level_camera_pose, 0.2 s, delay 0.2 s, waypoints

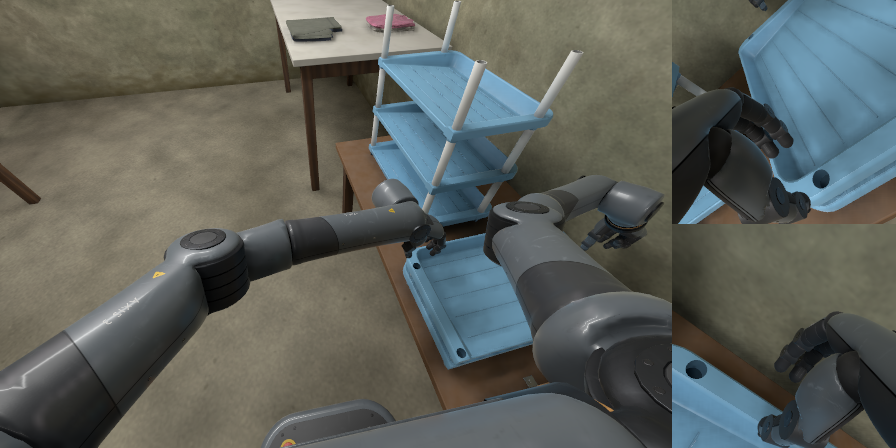R 693 580 418, 0 100 0, 97 0 24, 46, tips 16 15 124, 26 78 125, 6 78 125, -13 40 67. L 220 577 392, -1 100 0, -97 0 -25, 47, tips 17 -15 123, 26 -78 124, 6 -78 125, -15 -79 121. Base. Head -10 50. Camera 1230, 0 77 64, 100 0 0
R673645355500600500597500524046t500500500i500500500m500500500r500500500 L555644348499600500403500475047t500500500i500500500m500500500r500500500 B500500500 E500500

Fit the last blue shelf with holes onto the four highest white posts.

R673645355501600500597499524046i500500501 L555644346500600500403500475047t500501500
